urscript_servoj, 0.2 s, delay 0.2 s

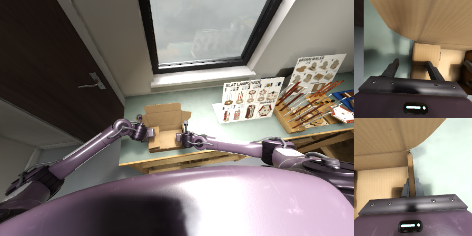R joints 26 35 -79 92 1 -56 81, 451 -101 24, 53 -1 -85, -1 -100 0, 9. L joints 27 39 -57 102 -57 -58 114, 444 131 103, 35 0 -94, -1 -100 0, 75. Torso joints 912. Base. Head -8 58. Camera 123 -10 788, 52 -7 -85, -14 -99 0
servoj([0.4498, 0.6179, -1.3835, 1.6047, 0.0089, -0.9861, 1.4214]) # right
rq_move(234) # right
servoj([0.4743, 0.6813, -1.0008, 1.7882, -0.9868, -1.0192, 1.9872]) # left
rq_move(82) # left
set_torso([0.912])
set_base([0.000, 0.000, 0.0000])
set_head([-0.1396, 1.0134])

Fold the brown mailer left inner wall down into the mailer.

servoj([0.4584, 0.6162, -1.4078, 1.6007, 0.0420, -0.9785, 1.4122]) # right
rq_move(255) # right
servoj([0.4886, 0.6421, -1.1093, 1.7112, -0.7857, -1.0205, 1.8751]) # left
rq_move(146) # left
set_base([0.000, 0.000, 0.0001])
